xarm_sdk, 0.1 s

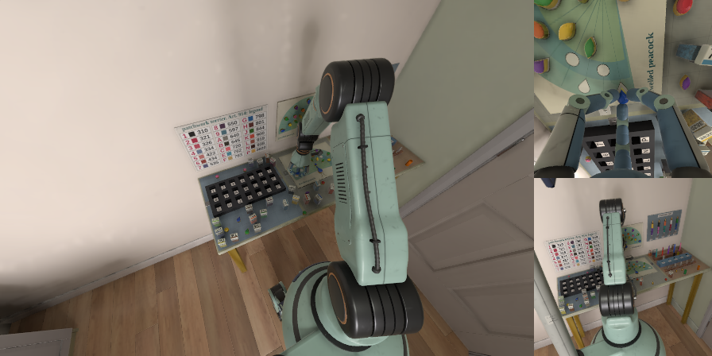R 466 -183 838, 0 1 -100, -77 64 1, 15, tips 0 -15 146, 13 7 146, -14 7 146. Base. Camera 38 180 1532, 54 -25 -81, -42 -91 0
arm.set_servo_cartesian([466.4, -183.1, 838.3, 179.6, 0.2, -130.0])
arm.set_gripper_position(88)
arm.move_thumb(0.0, -15.1, 146.2)
arm.move_index(13.3, 7.0, 146.3)
arm.move_middle(-14.5, 7.2, 146.3)
base.move(0.0, 0.0, 0.0)

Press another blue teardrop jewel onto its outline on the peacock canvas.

arm.set_servo_cartesian([466.6, -183.1, 838.8, 179.7, 0.3, -130.2])
arm.set_gripper_position(3)
arm.move_thumb(0.0, -12.9, 145.3)
arm.move_index(11.0, 5.2, 145.2)
arm.move_middle(-12.1, 5.5, 145.2)
base.move(0.0, -0.1, 0.0)
